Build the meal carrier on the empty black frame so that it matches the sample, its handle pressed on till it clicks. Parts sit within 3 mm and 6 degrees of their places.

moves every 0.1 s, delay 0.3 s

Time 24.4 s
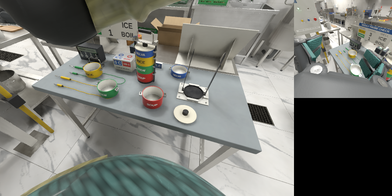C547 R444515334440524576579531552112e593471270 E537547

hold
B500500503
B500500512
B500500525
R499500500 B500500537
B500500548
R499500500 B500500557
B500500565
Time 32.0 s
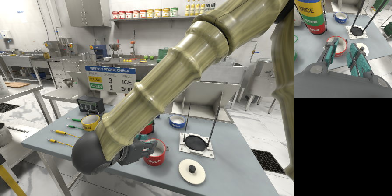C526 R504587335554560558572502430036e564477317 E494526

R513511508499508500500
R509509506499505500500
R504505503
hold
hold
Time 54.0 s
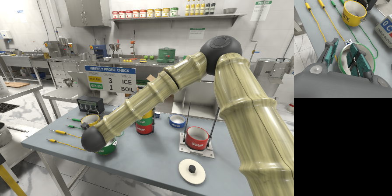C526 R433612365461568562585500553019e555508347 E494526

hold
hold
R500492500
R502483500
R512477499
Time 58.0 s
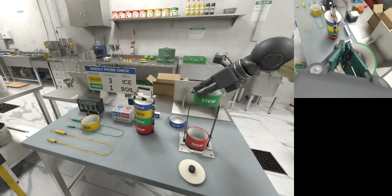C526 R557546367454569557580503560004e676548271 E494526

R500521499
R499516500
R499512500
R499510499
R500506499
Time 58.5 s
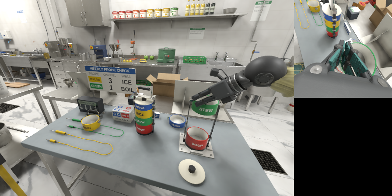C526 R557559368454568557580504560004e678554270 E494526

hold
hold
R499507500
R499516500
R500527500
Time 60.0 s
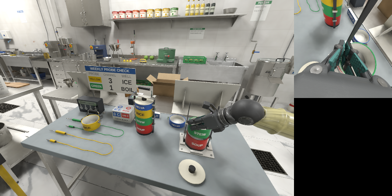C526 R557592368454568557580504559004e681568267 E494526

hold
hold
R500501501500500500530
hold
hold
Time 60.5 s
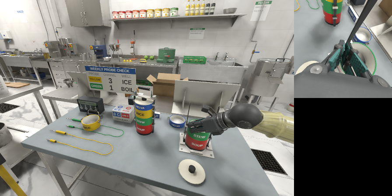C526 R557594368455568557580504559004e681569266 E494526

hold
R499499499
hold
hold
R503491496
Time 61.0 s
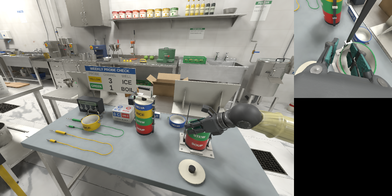C526 R557594368454568557580504559036e681569266 E494526

R505482492
R503477488
R496476487
R480480488500499500500
R464485490
R452492495501499500500
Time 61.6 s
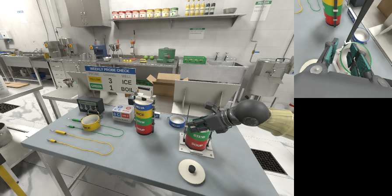C526 R558587364454568557580504559036e681570264 E494526

R446497499502499500500e478448541
R444502503502498501500e471450546
R445504507e466452548
R445504510501498501500
R445505512502498501500
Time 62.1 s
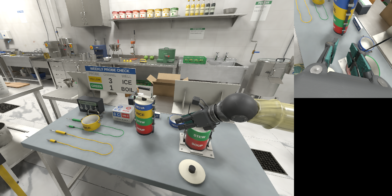C526 R536581361454567558579503561036e671544283 E494526

R446506514
R447506515501498501500
R447506516502498501500
R447506517502498502500e451488544
R447506518e452492542
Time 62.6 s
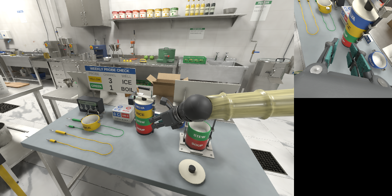C526 R507584368452566558578502563036e647522309 E494526

R448506518502499501500e450495540
R448506518502498501500
R448506519502498501500
R448506520
R448506519502499501500
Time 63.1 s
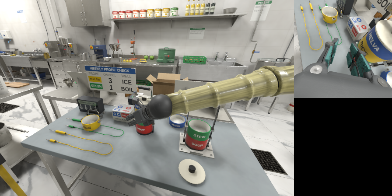C526 R478588377449564558576501565036e619517332 E494526

R448505518502498502500
R448505519
R448506519501499501500
R447505518502498501500
R448505517
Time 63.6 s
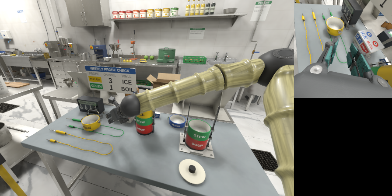C526 R450591387447562558574501567036e591517346 E494526

R448505516502499501500
R449506515502499501500
R451506514
R459506512501499501500
R467506510
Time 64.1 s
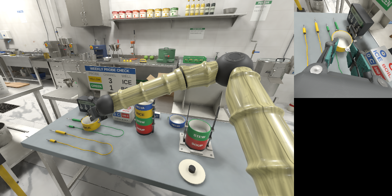C526 R418595397445560557572500569036e564521354 E494526

R478507507501499501500
R487506505
R495503504
hold
R501500501
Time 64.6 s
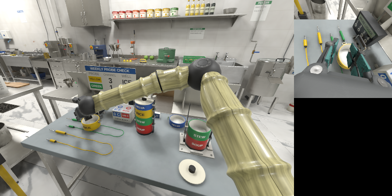C526 R402599401443559557571500570036e548526356 E494526

hold
R500501501
R498506502
R496512504
R493519506
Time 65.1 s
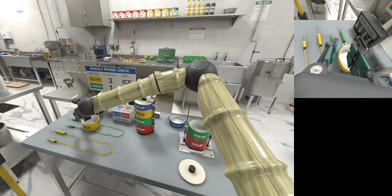C526 R402599402443559557571500570036e548527357 E494526

R492523507
R492522507501501500500
R493519507
R495513504500500500500
R497509503
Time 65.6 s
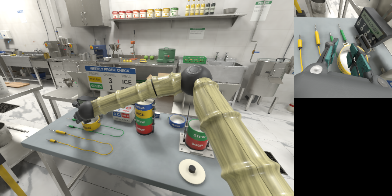C526 R398609405444559558571500570036e544534359 E494526

hold
hold
R500500499
hold
R500500500500500500464
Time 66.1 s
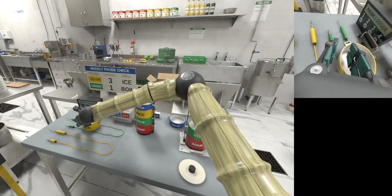C526 R397613407444559558571500570036e542537360 E494526

hold
hold
hold
hold
hold
hold
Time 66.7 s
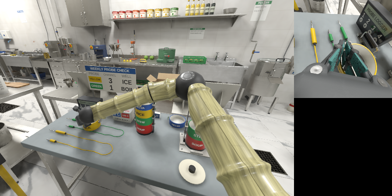C526 R397613407444559558571500570005e542538360 E494526

hold
R500492499
R503483498
R512475493500501500500
R522472486500502500500
R531470481500503500500
R536468478500503500500
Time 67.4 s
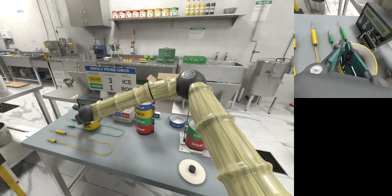C526 R398609406444559558572500570005e545533359 E494526

R539467476500504499500
R539468476500503499500
R539469476500503500500
R540469477499503500500
R540469477499503499500
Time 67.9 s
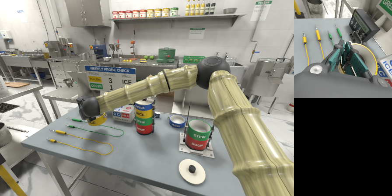C526 R416592394447559561575500566005e563519353 E494526

R540468478500502499500
R541469480500502499500
R543470481500502500500
R544470482499502500500
R544470483
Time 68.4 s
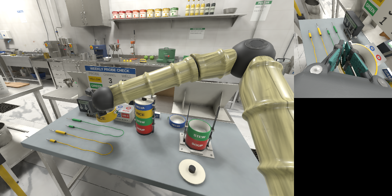C526 R438575382449559563578501562005e585507342 E494526

R545471485500501499500
R547473488500501499500e549498471
R548474490e550504471
R549476492499501500500
R550478494
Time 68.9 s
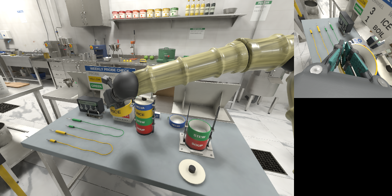C526 R464558372451559564580501560005e610502326 E494526

R552479496
R553482498
R554485500
R554488502500499499500e546532470
R554490502e544536471
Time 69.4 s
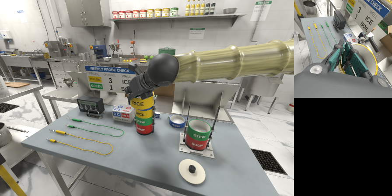C526 R489547369451559564580502560005e638509309 E494526

R555493503
R555496503500499500500
R555499503
R556501503
R554504501
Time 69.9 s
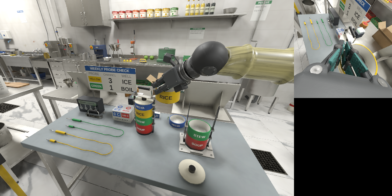C526 R521542370450559563579502561005e661528292 E494526

R550506498499500499500
R543506497
R534506497500500499500
R523505497
R515503497
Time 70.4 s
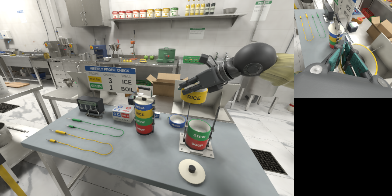C526 R549544369449559563579502562005e675550275 E494526

R507502498
hold
hold
R499499500
hold
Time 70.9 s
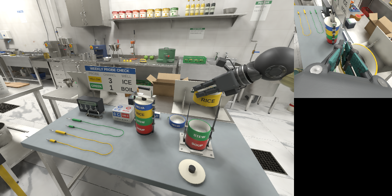C526 R557546368449559563579502562005e678557270 E494526

hold
R500508500499500500500
R500517501499500501500
R500523501
R500524500
R499520499
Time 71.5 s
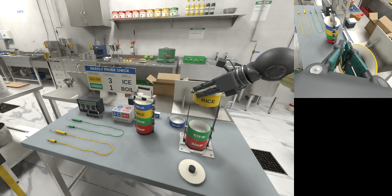C526 R557548368449560562579503562005e679559270 E494526

R499516499
R499512500
R500510500
hold
hold
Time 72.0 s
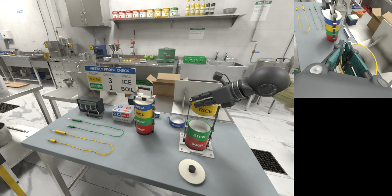C526 R557560368449559562579503562005e680564268 E494526

R499500500
hold
R499502500
R500510500
R500519500
R500529500
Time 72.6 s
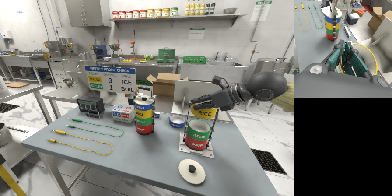C526 R557562368449559562579504562005e680564267 E494526

R500534500
R500530500
R499523500
R499516500
R499511500
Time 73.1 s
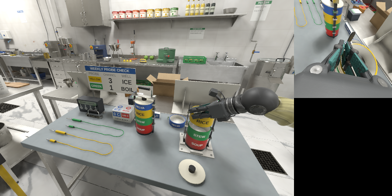C526 R557578368449559562579504562005e681570264 E494526

R500506500
hold
hold
R500500500
hold
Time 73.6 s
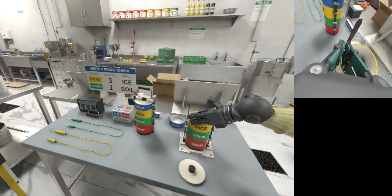C526 R557582368449559562579504561005e682572264 E494526

hold
hold
hold
hold
hold
hold
R500500500500500500530
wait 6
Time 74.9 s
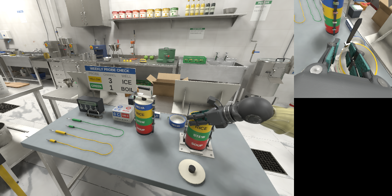C526 R557582368449559562579504561036e682572264 E494526

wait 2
R499498499
R502492496
R506485493
R508479493499499499500
R508474497499497499500
R508467506497494497500
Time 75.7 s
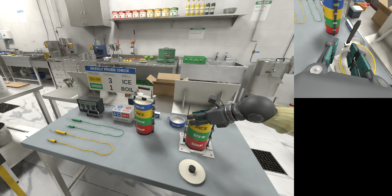C526 R558579367449559562579504561036e682573262 E494526

R510461516495491494500
R510465526493488492500
R509474533492486491500
R508488536492486490500
R507500538492487489500
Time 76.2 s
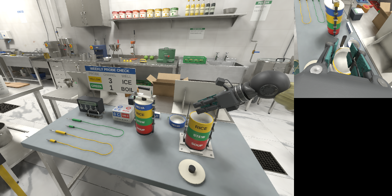C526 R564561372446568550570503571036e680563268 E494526

R504513539493487488500
R502522541494487488500
R499529541495487489500
R497533540496487489500
R494536539497487489500e473490542
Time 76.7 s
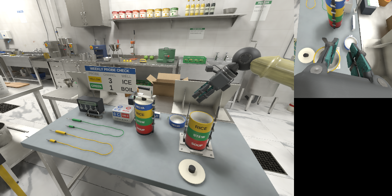C526 R567563393451584526549502587036e669545288 E494526

R492537538498487489500
R490538538498488490500
R488537537499488491500
R486536536500487492500
R485534533500488492500
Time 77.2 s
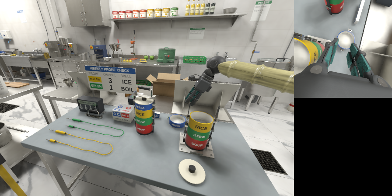C526 R564584416465593507524502597036e654539311 E494526

R486529527501490493500
R488524521501492495500
R492517513501495497500
R495513507501498498500
R498506502501499499500
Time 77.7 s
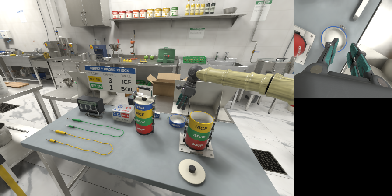C526 R557600431475597500504501600036e638539329 E494526

hold
hold
hold
R498506500
R496514499
R495522499
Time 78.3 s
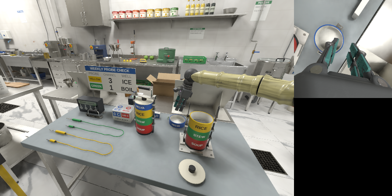C526 R556603432476597500503500600036e636540331 E494526

R495525499
R495524499
R496521500
R498516500
R499510500
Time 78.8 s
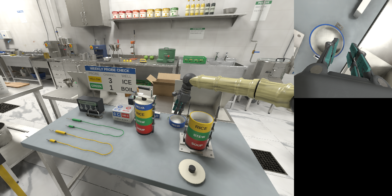C526 R554613432476597500503500600036e635544333 E494526

R499504499
R499501499
hold
hold
R499499500500500500464
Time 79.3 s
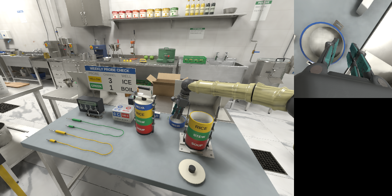C526 R553619432476597500503500600036e635546334 E494526

hold
hold
R500500500
hold
hold
hold
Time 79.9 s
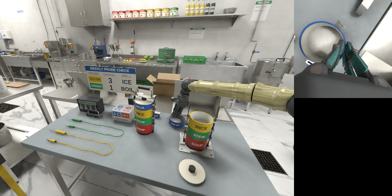C526 R553619432476597501503500600008e635545334 E494526

hold
R500490499
R499479498
R499465493
R499455488
R502449484500499500500
R505448484500498500500
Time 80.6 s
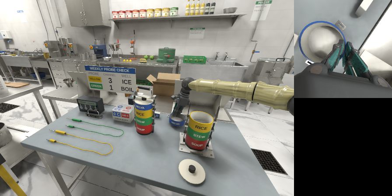C526 R553613431476597501503500600008e636542332 E494526

R508448484500497500500
R510449483500496499500
R513449482500496499500
R514449482500496500500
R516451481500496500500
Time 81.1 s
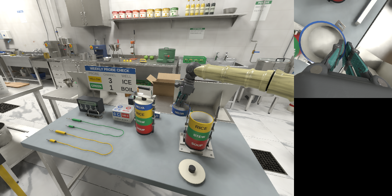C526 R556586423476597501499499600008e640533324 E494526

R517453478499496499500
R517456472499497499500
R515460467500497500500
R511471461500497500500
R506483457500497499500
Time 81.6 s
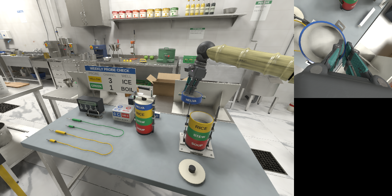C526 R565560412477597500492498600008e646526313 E494526

R500495460
R496502466499500500500
R495505476
R497505485
R498502493
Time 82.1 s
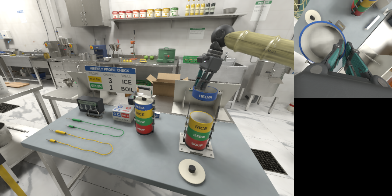C526 R568550392478597501488496599008e655527301 E494526

hold
hold
hold
R499506500501500500500
R498513500
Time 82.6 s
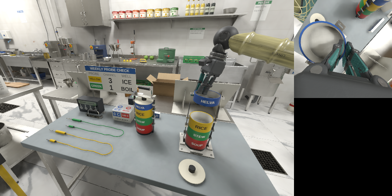C526 R567552386477597500488497599008e657528299 E494526

R499516501501500500500
R499516500
R499514500
R499512500
R499510499
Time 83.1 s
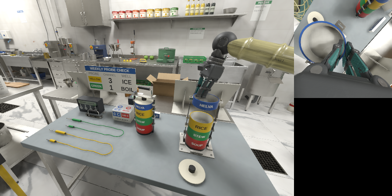C526 R567559386477597501488496599008e658531299 E494526

R500508499
hold
hold
hold
R499509500e503507501
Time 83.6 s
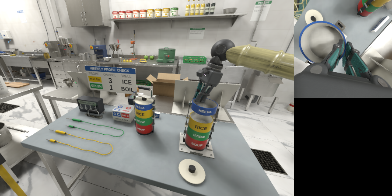C526 R567563386477597501488496599008e659533299 E494526

R499518500
R500522501
R500519500
R499515500
R499511500
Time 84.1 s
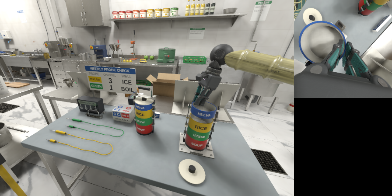C526 R567570386477597501488496599008e661536299 E494526

R500505500500501500500
hold
hold
R499499500500500500500
hold
